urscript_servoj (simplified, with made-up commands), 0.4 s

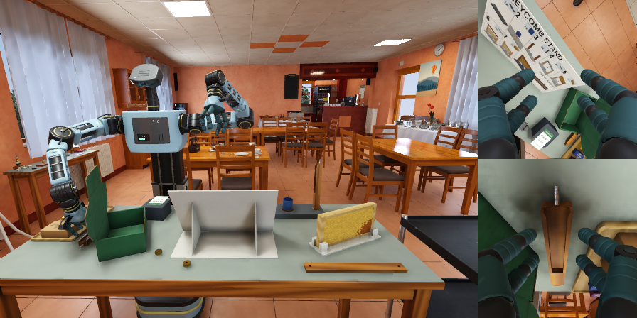R joints 85 25 -125 67 -65 71 -58, 464 -194 59, -34 -1 -94, 3 -100 0, 46, tips 19 -31 131, 19 31 131, -19 31 131, -19 -31 131. L joints 122 86 -83 116 -84 102 -9, 423 382 485, 44 -1 -90, 70 -63 35, 51, tips 18 34 131, 19 -34 131, -19 -33 131, -19 34 131. Torso joints 810. Base. Camera 1355 505 590, -97 -3 -24, -2 100 -2
right: servoj([1.4859, 0.4326, -2.1869, 1.1620, -1.1344, 1.2311, -1.0173])
right: rq_move(149)
right: set_thumb([0.019, -0.031, 0.131])
right: set_index([0.019, 0.031, 0.131])
right: set_middle([-0.019, 0.031, 0.131])
right: set_ring([-0.019, -0.031, 0.131])
left: servoj([2.1356, 1.5002, -1.4473, 2.0169, -1.4585, 1.7717, -0.1534])
left: rq_move(138)
left: set_thumb([0.018, 0.034, 0.131])
left: set_index([0.019, -0.034, 0.131])
left: set_middle([-0.019, -0.033, 0.131])
left: set_ring([-0.019, 0.034, 0.131])
set_torso([0.810])
set_base([0.000, 0.000, 0.0000])

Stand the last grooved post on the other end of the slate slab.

right: servoj([1.3918, 0.3834, -2.1853, 1.0540, -1.1446, 1.1900, -1.0545])
right: rq_move(171)
right: set_thumb([0.019, -0.027, 0.131])
right: set_index([0.019, 0.026, 0.131])
right: set_middle([-0.019, 0.026, 0.131])
right: set_ring([-0.019, -0.026, 0.131])
set_base([0.000, 0.000, 0.0002])
